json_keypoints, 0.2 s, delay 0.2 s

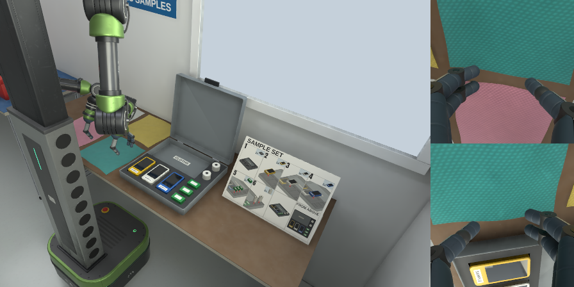R 168 -107 77, 11 0 -99, 99 -1 11, 59, tips 0 -39 145, 12 38 146, -12 37 147. L 173 98 76, 10 0 -99, -99 1 -10, 60, tips 0 39 146, 12 -38 147, -12 -38 147. Base. Camera -579 -1056 982, 70 40 -59, 55 -83 9
{"right": {"points": [155.5, -106.5, 196.3, 128.9, -106.7, 72.7, 207.8, -107.4, 81.2], "thumb": [0.0, -38.9, 145.4], "index": [11.5, 37.6, 146.5], "middle": [-11.5, 37.4, 146.8]}, "left": {"points": [160.5, 97.8, 195.5, 132.9, 98.0, 72.0, 212.7, 97.5, 80.2], "thumb": [0.0, 39.4, 145.5], "index": [11.5, -37.8, 146.5], "middle": [-11.5, -38.3, 146.6]}, "base": [0.0, 0.0, 0.000]}

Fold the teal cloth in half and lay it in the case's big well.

{"right": {"points": [162.1, -106.9, 151.6, 125.4, -106.6, 30.7, 204.8, -107.7, 32.6], "thumb": [0.0, -38.5, 145.5], "index": [11.5, 37.2, 147.2], "middle": [-11.5, 37.2, 146.9]}, "left": {"points": [167.4, 97.7, 151.6, 129.8, 98.1, 30.8, 209.9, 96.9, 32.4], "thumb": [0.0, 39.8, 145.5], "index": [11.5, -37.6, 146.5], "middle": [-11.5, -38.6, 146.6]}, "base": [-0.1, -0.2, 0.000]}
